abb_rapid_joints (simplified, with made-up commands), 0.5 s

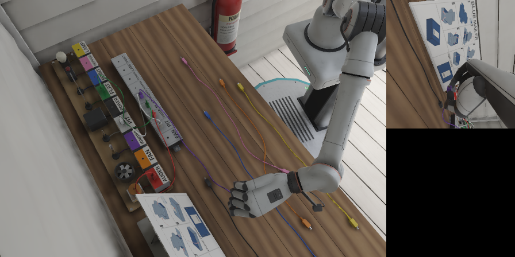R joints -56 53 78 115 -67 -81, 647 471 81, 44 -51 -74, 88 38 27, 0, tips 22 50 154, 26 79 156, 9 63 92, -14 60 82, -31 58 75. Torso joints 582. Base. Camera 864 703 1119, -15 -44 -89, -94 34 0
MoveAbsJ [-56.1,52.9,78.2,114.5,-66.8,-80.9], v10, fine, tool0;
g_MoveTo 0.0;
Set_thumb [22.5,49.8,154.2];
Set_index [26.5,79.5,156.0];
Set_middle [9.1,62.7,92.3];
Set_ring [-13.9,59.5,82.4];
Set_little [-30.8,58.2,74.8];
Set_torso [582.1];
Set_base [0.0,0.0,0.0];

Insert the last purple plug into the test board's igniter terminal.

MoveAbsJ [-50.1,46.4,87.7,103.0,-62.8,-54.8], v150, fine, tool0;
Set_thumb [25.1,62.9,148.7];
Set_index [28.2,68.5,150.6];
Set_middle [9.1,63.8,88.4];
Set_ring [-14.8,61.8,79.3];
Set_little [-30.7,58.9,72.7];
Set_base [0.0,-0.1,0.0];
